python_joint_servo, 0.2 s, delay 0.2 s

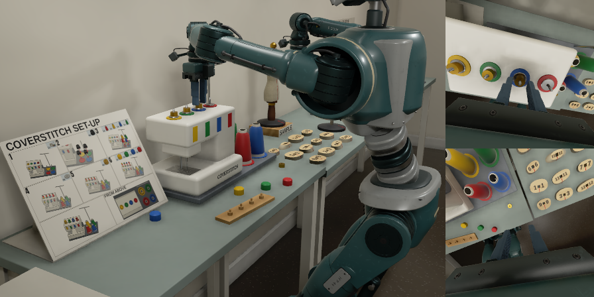R joints 102 75 -86 121 -80 101 -123, 363 -320 290, 1 0 -100, -17 -99 0, 38. L joints 102 2 -99 55 -76 90 -129, 556 -5 271, 0 0 -100, -1 -100 0, 30. Torso joints 377. Base. Camera -335 1295 599, 50 -81 -30, -85 -53 0
right.servo_j([1.781, 1.303, -1.506, 2.112, -1.391, 1.768, -2.140])
right.gripper.move(0.038)
left.servo_j([1.778, 0.032, -1.726, 0.952, -1.318, 1.572, -2.245])
left.gripper.move(0.030)
torso.move(0.377)
base.move(0.000, 0.000, 0.000)

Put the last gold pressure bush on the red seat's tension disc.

right.servo_j([1.634, 1.269, -1.608, 2.127, -1.550, 1.580, -2.166])
left.servo_j([1.862, 0.240, -1.734, 1.371, -1.279, 1.541, -2.011])
